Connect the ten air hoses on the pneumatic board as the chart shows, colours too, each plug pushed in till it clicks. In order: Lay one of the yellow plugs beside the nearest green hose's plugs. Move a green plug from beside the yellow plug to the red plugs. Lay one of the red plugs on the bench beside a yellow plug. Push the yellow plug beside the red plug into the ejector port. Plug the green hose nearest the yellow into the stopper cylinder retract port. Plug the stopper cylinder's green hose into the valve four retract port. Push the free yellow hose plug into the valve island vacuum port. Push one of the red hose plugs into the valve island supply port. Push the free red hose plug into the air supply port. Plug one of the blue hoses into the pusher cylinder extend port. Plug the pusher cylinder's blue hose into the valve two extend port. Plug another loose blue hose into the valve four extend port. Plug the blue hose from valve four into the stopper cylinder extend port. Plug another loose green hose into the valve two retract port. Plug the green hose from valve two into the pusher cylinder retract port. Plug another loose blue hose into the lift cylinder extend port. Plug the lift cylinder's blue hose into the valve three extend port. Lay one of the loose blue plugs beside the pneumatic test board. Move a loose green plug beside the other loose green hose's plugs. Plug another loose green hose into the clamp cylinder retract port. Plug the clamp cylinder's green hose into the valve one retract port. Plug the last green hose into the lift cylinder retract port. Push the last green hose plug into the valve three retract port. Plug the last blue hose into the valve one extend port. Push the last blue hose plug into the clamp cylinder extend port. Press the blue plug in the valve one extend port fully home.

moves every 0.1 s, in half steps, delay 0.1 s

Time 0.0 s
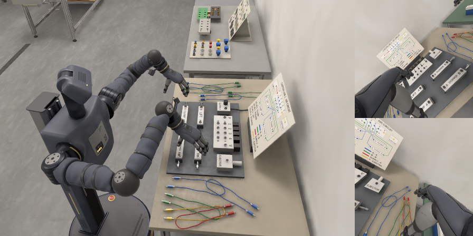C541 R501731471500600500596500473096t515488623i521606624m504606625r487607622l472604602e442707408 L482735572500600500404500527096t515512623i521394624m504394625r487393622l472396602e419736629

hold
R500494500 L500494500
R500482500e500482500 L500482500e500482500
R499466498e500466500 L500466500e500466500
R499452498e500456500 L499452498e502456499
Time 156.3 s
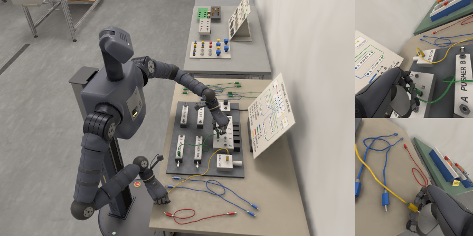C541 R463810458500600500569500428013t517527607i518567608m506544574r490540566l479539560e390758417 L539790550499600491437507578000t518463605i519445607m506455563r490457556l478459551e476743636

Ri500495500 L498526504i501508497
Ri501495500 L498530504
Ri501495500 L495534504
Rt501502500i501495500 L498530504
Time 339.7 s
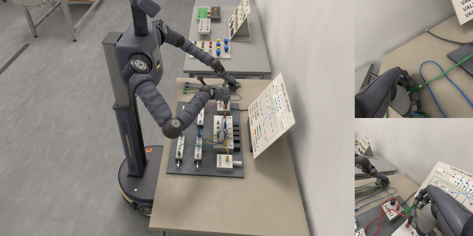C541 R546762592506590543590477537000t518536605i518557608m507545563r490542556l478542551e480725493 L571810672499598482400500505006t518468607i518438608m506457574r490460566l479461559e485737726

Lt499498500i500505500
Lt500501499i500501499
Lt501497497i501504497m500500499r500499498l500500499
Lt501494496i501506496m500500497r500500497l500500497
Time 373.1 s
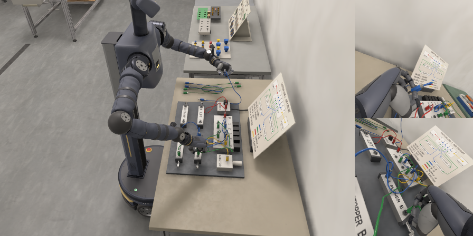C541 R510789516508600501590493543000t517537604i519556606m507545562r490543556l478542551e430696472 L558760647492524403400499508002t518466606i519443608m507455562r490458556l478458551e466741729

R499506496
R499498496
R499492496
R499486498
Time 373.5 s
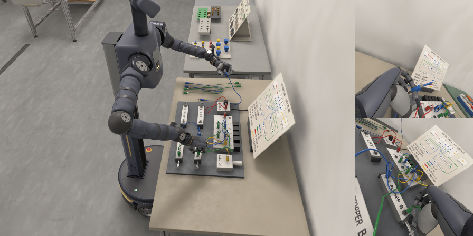C541 R510789516507600501590494543000t517537605i519556607m507545562r490543556l478542551e429696472 L558760647492524403400499508002t518466606i519443608m507455562r490458556l478458551e466741729

R500482500
hold
R500496500
R500500500
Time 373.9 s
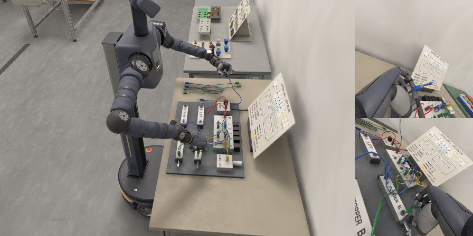C541 R510786515507600501590494543000t517537606i519555607m507545562r490543556l478542551e428694472 L558760647492524403400499508002t518466606i519443608m507455562r490458556l478458551e466741729

hold
hold
R498510501503500500500
R497518502506500501500
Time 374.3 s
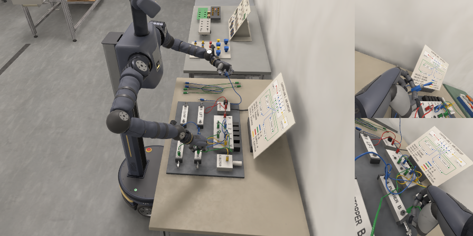C541 R510786515507600501590494543000t517537606i519555607m507545562r490543556l478542551e428694472 L558760646492524403400499508002t518466606i519443608m507455562r490458556l478458551e466741729

R497518500
R499514498
R500512500
R498512501
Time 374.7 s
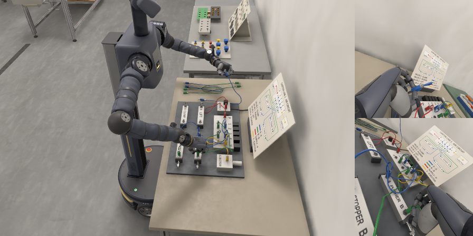C541 R510789515506600503590493543000t517537606i519555607m507545562r490543556l478542551e429695472 L558760646492524403400499508002t518466606i519443608m507455562r490458556l478458551e466741729

R499514498
R499516498
R499514498
hold
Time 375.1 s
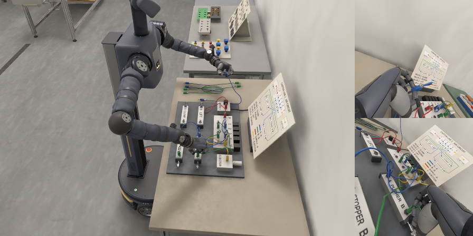C541 R510790516507600503590493542000t517537605i519556607m507545562r490543556l478542551e430696472 L558760647492524403400499508002t518466606i519443608m507455562r490458556l478458551e466741729

R499510498
hold
hold
R498516497
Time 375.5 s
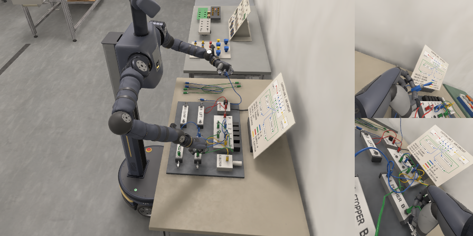C541 R510791516507600503590493542000t517537605i519556607m507545562r490543556l478542551e430696472 L558760647492524403400499508002t518466606i519443608m507455562r490458556l478458551e466741729

R498522497
R496528495
R496530495
R496528495
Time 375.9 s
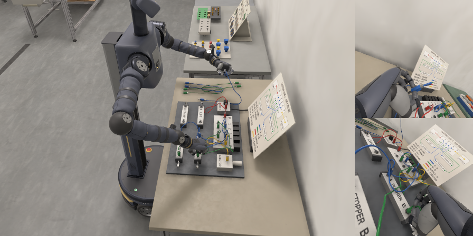C541 R510792516507600503590492542000t517537604i519556606m507545562r490543556l478542551e430697472 L558760647492524403400499508002t518466606i519443608m507455562r490458556l478458551e466741729

R494530495
R494532495
hold
R496532495
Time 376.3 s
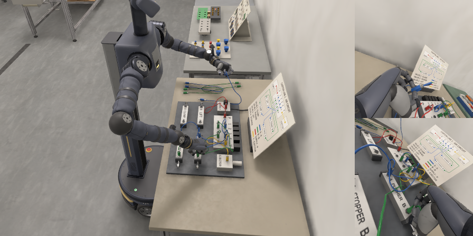C541 R509793516508600503590492542000t517537603i519557605m507545562r490543556l478542551e430697472 L558760647492524403400499508002t518466606i519443608m507455562r490458556l478458551e466741729

hold
R498532494
R499532496
Lt500493496i501509495r500499500
R498530497
R499522498
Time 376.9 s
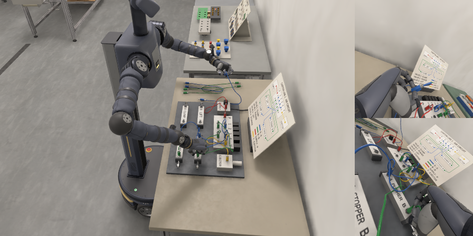C541 R510793516508600503590492542000t517537603i519556605m507545562r490543556l478542551e431698472 L558760647492524403400499508002t518466606i519443608m507455562r490458556l478458551e466741729

R499512498
R500506497
R500500500
hold
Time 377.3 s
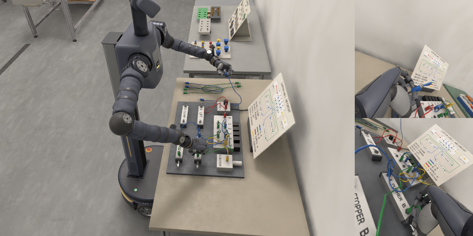C541 R510792516507600503590493542000t517537605i519556606m507545562r490543556l478542551e430697472 L558760647492524403400499508002t518466606i519443608m507455562r490457556l478458551e466741729

hold
hold
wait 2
Rt501503498i501498498m500499503r500499502l500499501
Rt500495501i499507500m500498507r500499504l501498505
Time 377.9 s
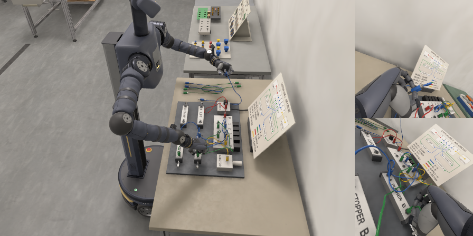C541 R510792516506600503590493542000t517537605i519555607m507545562r490543556l478542551e430697472 L558760647492524403400499508002t518466606i519443608m507455562r490457556l478458551e466741729

Rt500490500i498513501m500499507r500498508l501497506
Rt500487502i498514501m500500507r500499505l501498506
Rt500488503i499508500m499501508
Rt500495501r500500502
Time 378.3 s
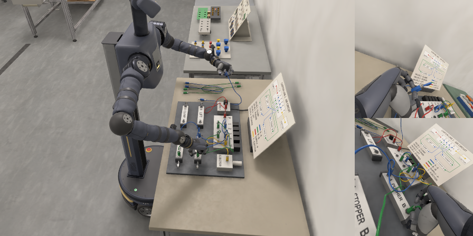C541 R510792516506600503590493542015t517526606i517569608m507543571r490541563l479539558e430697472 L558760646492524403400499508002t518466606i519443608m507455562r490457556l478458551e466741729

Rt500499500r500500502l500500502
R500498500t499496499i499504500r500500502
R500496500t498494499i499506500r500500502
R502492499t500497500i500503500m501500500
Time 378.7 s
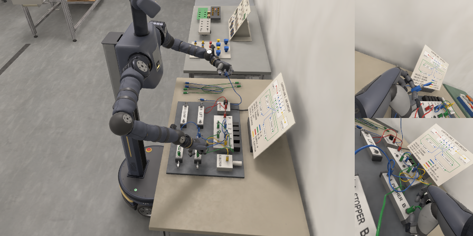C541 R510792516506600503590493542022t517521607i517572607m506544576r490541565l478539560e430697472 L558760646492524403400499508002t518466606i519443608m507455562r490457556l478458551e466741729

R502486499t499492505i499509506m501499499
R500482500t500489513i499512516m500499498
R500478500t499487515i499510514
R499474498m500500499
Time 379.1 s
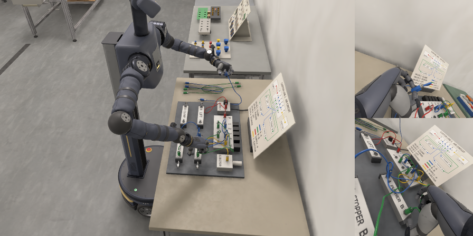C541 R510789516506600503590493542035t516513613i515583616m506543575r490540566l478539560e429696472 L558760646492524403400499508002t518466606i519443608m507455562r490457556l478458551e466741729

R500468500i500502502
R500464500t500500501
R500460500t500499501
R498458501t500499500
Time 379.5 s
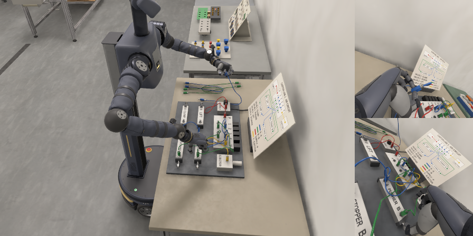C541 R510783515506600503590493542046t515505623i515589624m506543574r490540566l478539560e426692472 L558760646492524403400499508002t518466606i519443608m507455562r490457556l478458551e466741729

R498454501
R503450508
R520448545506500501500
R535450589513500500500
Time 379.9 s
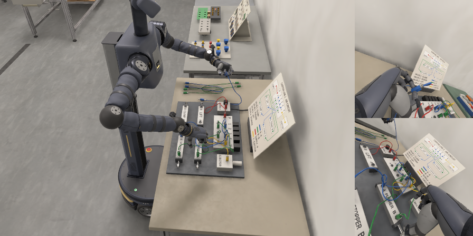C541 R510771517506600503590493542047t515504623i515589624m506543574r490540566l478539560e422689473 L558760646492524403400499508002t518466606i519443608m507455562r490457556l478458551e466741729

R544460610516500501500
R546474613514500502500t500501498i500497495e585546496
R545482612513500500500t501507492i501488483
R544482610514500499500t501512484i501489485
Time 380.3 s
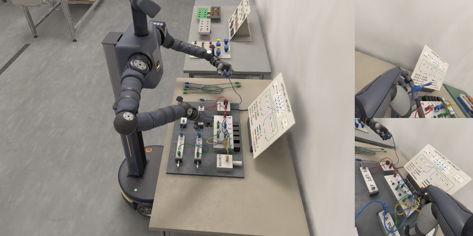C541 R518764538505599513590490542046t515505623i515587623m506543574r490540566l478539560e435696472 L558760646492524403400499508002t518466606i519443608m507455562r490457556l478458551e466741729

R540484613514502499500t501512486i501491490
R543484613514502499500t500510491i501491498
R545484612514500499500t501509497i501495499
R545484612514500499500t501510499i501495500e602546548
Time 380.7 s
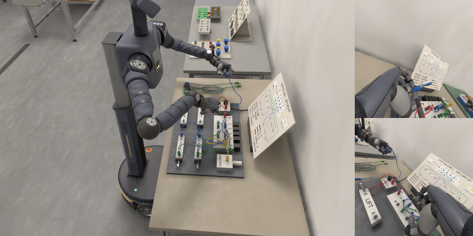C541 R528760563506597523591485540024t517519607i517573608m506543574r490540566l478539560e457708476 L558760646492524403400499508002t518466606i519443608m507455562r490457556l478458551e466741729

R542484611514500499500t500503500i500499500
R542482611514500499500t499497500i500497499m500500499r500500499l501500499
R542482611514498499500t500498500i500497500m500501500r500499500
R544484610514498499500t500502500m500500501r500500501
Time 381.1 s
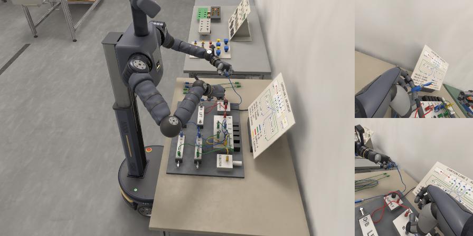C541 R538756591505594534590481538017t517524606i517568607m506543574r490540566l479539559e478718489 L558760646492524403400499508002t518466606i519443608m507455562r490457556l478458551e466741729

R544484610514500499500t501504500m500500501r500500501e573528583
R542484611514500499500t500501500i500499500
R542484611513500498500t501503499i501495499m500500498r500500498l500501499
R542484609513500498500t500500499i500499500m500500499r500500499l500500501
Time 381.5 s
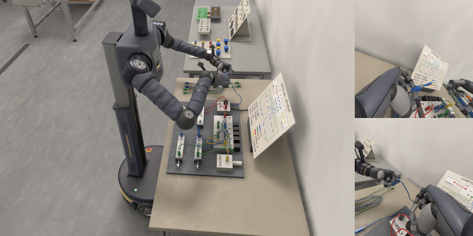C541 R548753616505590544590477537013t517526606i517566608m506543574r490540566l479539559e495725507 L558760646492524403400499508002t518466606i519443608m507455562r490457556l478458551e466741729

R537486595512498499500t500504499i500496499m500500499r500500499l500500499e542512581
R532488579512498499500t500501501i500502501m500500501r500500501l500500501e532504569
R526490563509500498500t500500501e522504556
R518494547506500498500
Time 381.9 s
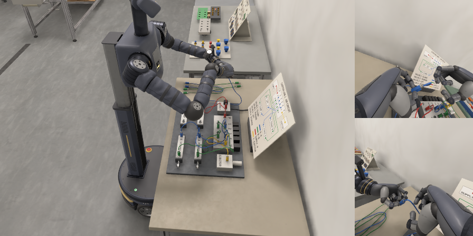C541 R555749636504586551590474536009t517529606i518564608m506543574r490540566l479539559e504727525 L558760647492524403400499508002t518466606i519443608m507455562r490457556l478458551e466741729

R511496524504500499500
hold
hold
R499500498
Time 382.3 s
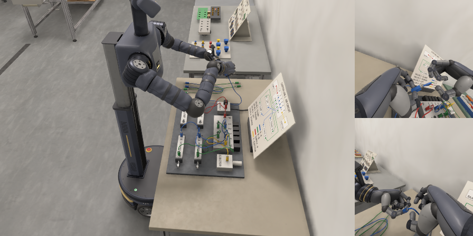C541 R557749641505584553590473535011t517528606i518565608m506543574r490540566l479539560e506728531 L558760647492524403400499508002t518466606i519443608m507455562r490457556l478458551e466741729

hold
hold
hold
R500506507494502499500
R502514513486502498500
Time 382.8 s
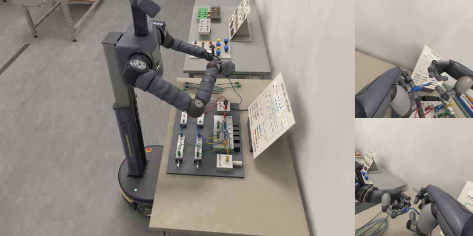C541 R557749641505584553590473535011t517528606i518565608m506543574r490540566l479539560e506728531 L558760647492524403400499508002t518466606i519443608m507455562r490457556l478458551e466741729

R503520520483502498500
R504526522486502498500t500504500i500496500
R502522519492502499500t500502499i500497499
R500518510t500503500i500497500
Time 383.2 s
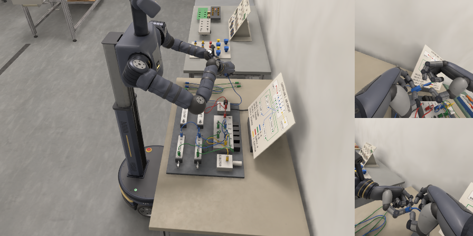C541 R558753644507589545590475536010t517529606i518565608m506543574r490540566l479539560e508728537 L558760647492524403400499508002t518466606i519443608m507455562r490457556l478458551e466741729

R501510504t500501499i500498499
R500504503t501503499i501496498m500500499r500500498l500500498
Rt500499500i500499500m500500501r500500499l501500500
Rt500501500i500497500m500501500r500500499l500500499
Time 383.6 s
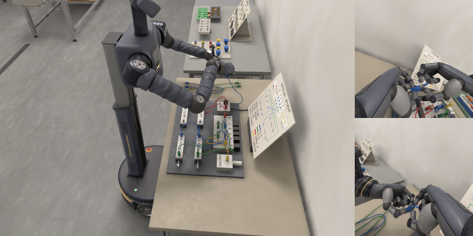C541 R559755646507590543590476536005t518532605i518561607m507543573r490540566l479539559e508728539 L558760647492524403400499508002t518466606i519443608m507455562r490457556l478458551e466741729

Rt500501501i500501501m500501502r500500501l500500501
Rt500502499i500498499m500500501 Lt500493497i501509494
Rt500502501i500500501m500500502
Rt500501500i500498500
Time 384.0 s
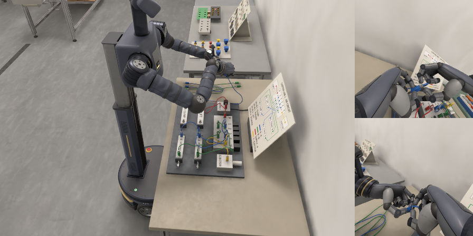C541 R558755646507590543590476536003t518533606i518560607m507544572r490540566l479539559e508728539 L558760647492524403400499508002t517466606i518443607m507455562r490457556l478458551e466741729

Rt501504499i501496499m500500499r500500498l500500498
Rt500500499i500499500m500500501r500500501l501500500
R500504503t500500501i500501501m499500502r500500501
R500508503t499502501i500497501l500500501
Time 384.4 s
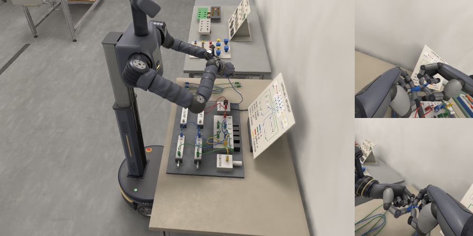C541 R558755646507590543590476536000t518536605i519557607m507543572r490540565l478539559e508728539 L558760647492524403400499508002t517466606i518443608m507455562r490457556l478458551e466741729

Ri500495500
Rt500501500i500499500
Rt501502498i501497498m500501501r500500499
Rt501505497i501495497m500501498r500500497l501500498
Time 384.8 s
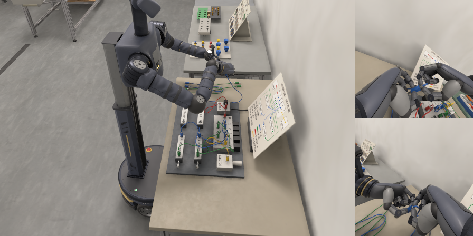C541 R559756646507590543590475536000t517536607i519556608m506543573r490540566l478539560e508729540 L558760647492524403400499508002t517466606i518443608m507455562r490457556l478458551e466741729

Rt501506497m501500497
Ri501494497m501500497r500500497l501500497
Rt501506497m500500497r500500497
Ri501494497m500500497r500500497l501500497
